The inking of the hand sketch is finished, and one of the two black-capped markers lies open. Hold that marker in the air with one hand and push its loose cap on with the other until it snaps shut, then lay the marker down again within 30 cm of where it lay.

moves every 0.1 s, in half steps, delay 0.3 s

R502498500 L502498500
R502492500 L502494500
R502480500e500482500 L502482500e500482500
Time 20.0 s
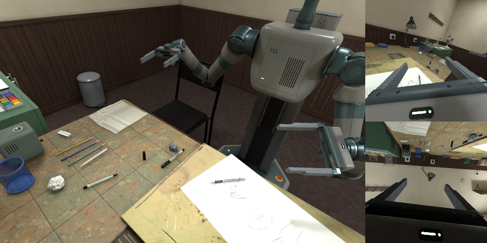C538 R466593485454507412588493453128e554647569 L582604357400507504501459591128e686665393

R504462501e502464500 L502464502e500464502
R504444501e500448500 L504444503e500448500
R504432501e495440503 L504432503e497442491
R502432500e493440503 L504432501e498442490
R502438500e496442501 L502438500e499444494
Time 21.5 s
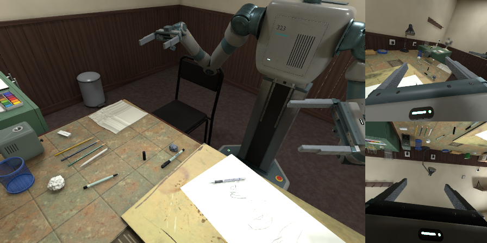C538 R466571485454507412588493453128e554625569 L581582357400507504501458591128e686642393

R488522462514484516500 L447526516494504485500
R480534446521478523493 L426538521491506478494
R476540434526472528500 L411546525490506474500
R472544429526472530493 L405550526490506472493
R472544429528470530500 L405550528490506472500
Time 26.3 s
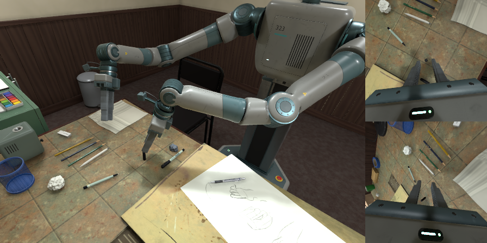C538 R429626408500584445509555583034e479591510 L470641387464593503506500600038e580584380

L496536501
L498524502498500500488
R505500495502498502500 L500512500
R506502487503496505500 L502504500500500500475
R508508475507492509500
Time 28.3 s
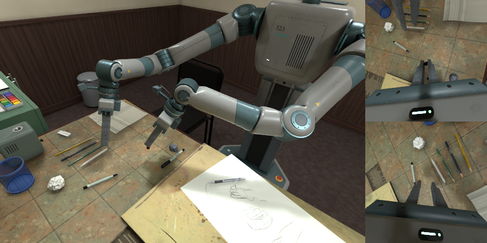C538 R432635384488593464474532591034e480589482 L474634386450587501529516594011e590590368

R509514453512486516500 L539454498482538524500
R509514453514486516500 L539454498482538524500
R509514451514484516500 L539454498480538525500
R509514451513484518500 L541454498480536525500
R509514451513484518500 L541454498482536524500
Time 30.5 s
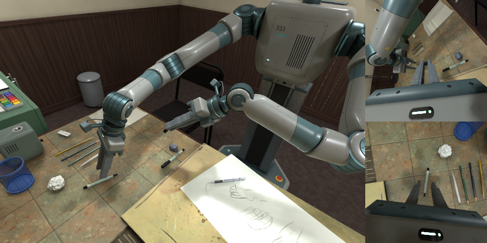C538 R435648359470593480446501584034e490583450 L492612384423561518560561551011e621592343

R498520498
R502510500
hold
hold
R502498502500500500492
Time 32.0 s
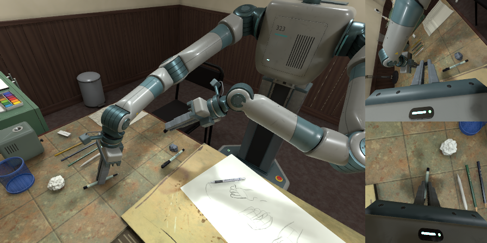C538 R432658358470593481446500584009e494584445 L492612384423561518560561551011e621592343

R504488503
R504472503
R507446505499502496500e491488505
R521420511498506488500
R536414519495512477500
R551430526493516467500
R560454531492518458500
R566472532493520454500
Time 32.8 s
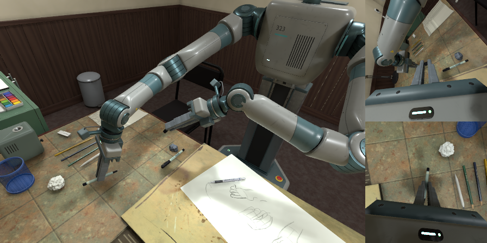C538 R433651358472594480447502585009e492583448 L492612384423561518560561551011e621592343

R566482532493520452500
R566486530493522452500
R566488530491520454500
R568486530491520454500e500530528
R566484530491520454500
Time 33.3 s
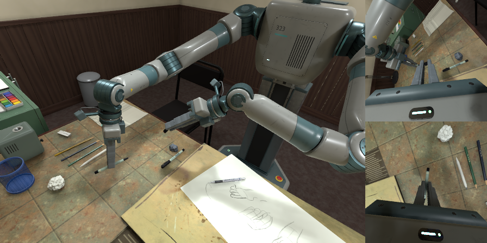C538 R444641364495597477462519590009e487582455 L492612384423561518560561551011e621592343

R566484532493520454500
R566484530493520454500
R567482528493520454500
R568476530492520456500
R572464531492518460500
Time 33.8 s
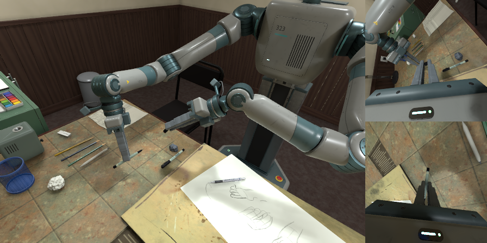C538 R458639370523592469484534593009e487589463 L492612384423561518560561551011e621592343

R569460528494512471500
R553462522e509528524
R532474513499502492500e507514507
R518484505
hold
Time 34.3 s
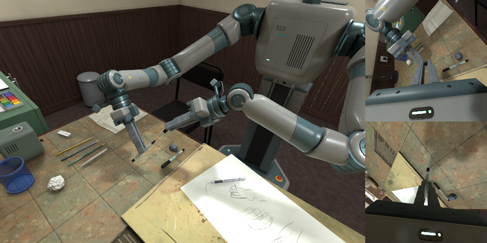C538 R471634376543581460508541591009e487597473 L492612384423561518560561551011e621592343

hold
hold
L494504499
L489510494
L481516491
L479520491
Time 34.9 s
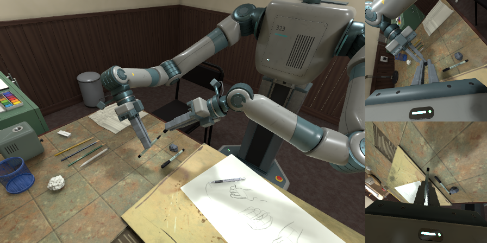C538 R475630378546579459510541591009e488599475 L492612384423561518560561551011e621592343

L481518489
L484516487
L488512488
L491508493
L496506499
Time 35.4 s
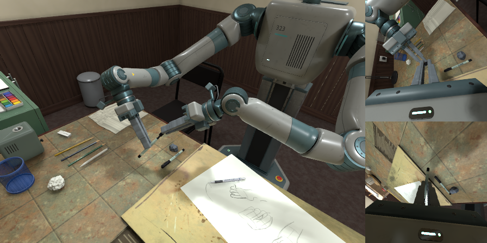C538 R475630377546579459510541591009e488599475 L488615382423561518561561551011e619592344

L499504508
L502504512
L502506514
L502504510497498504500
L501502508495496503500
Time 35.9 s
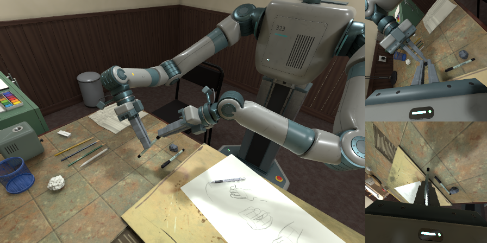C538 R475631377545579459511541591009e488599475 L486617381423561518561561551011e618592345

L499504504491494505500
L498502502487492506500
L498502502
L500500502493496503500
hold
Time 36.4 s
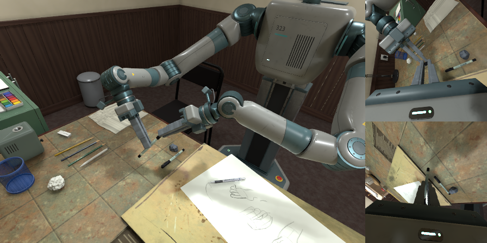C538 R475631378546579460510540591009e488599475 L486618382421560514558564551011e618595347

L502498502
hold
hold
L500498502
L498500500500498502500
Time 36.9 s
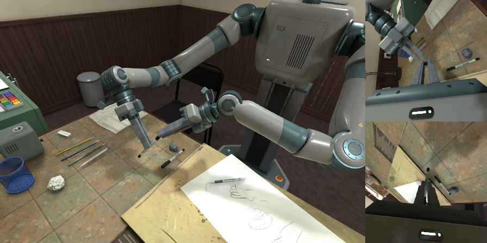C538 R475630378546579460510541591009e488599475 L485619382420559508555567549011e617596348

L496504499
L494506497
L492508497
L492508497
L490510497
L490512497
L489514494
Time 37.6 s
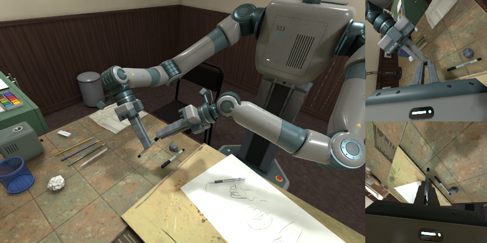C538 R475631378545579459510541591009e488599475 L484620382420559507554568550011e617597349

L487516494
L485518492
L483518491
L483520491
R504496501500500500500 L504496501500500500500
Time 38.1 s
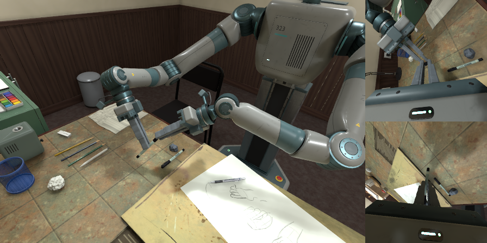C538 R474632378544580459511540591009e488599475 L483621382419559508554568550011e616597349

L506496499498498500500
hold
hold
L502498500
hold
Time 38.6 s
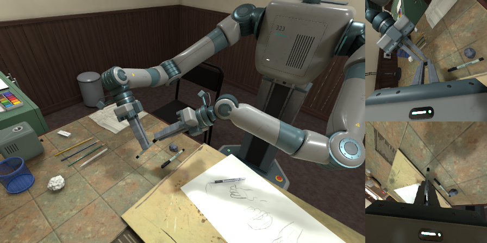C538 R474632377543580459511540591009e488599475 L482622381419559508554568550011e616597350

hold
L504496499
L506494499
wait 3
L502498500498500500527
L502500498
hold
L504498501
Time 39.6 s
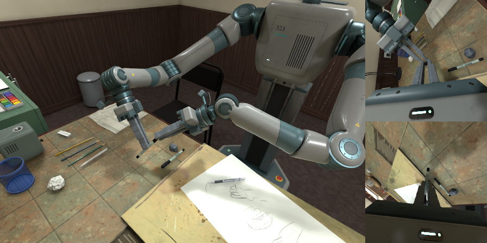C538 R474632377544580459511540591009e488599475 L483621381419559507554568550011e616597350

L512488502
R502498500 L526478504
R494502497501498506500 L553462500499498494500
R485506492502494512500 L578454495498496488500
R470514483504488525500 L591458487494494475500
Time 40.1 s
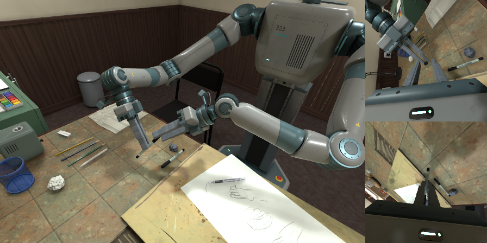C538 R473632378543580459511540591009e488599475 L483621381420559507554568549038e616597349

R455520477507484533500 L594472478491492466500
R443524473508482542500 L591484473488492458500
R437526472508480544500 L590490469489490454500
R435526472507480546500 L588492469489490454500
R436524470508480544500 L590490469489490454500
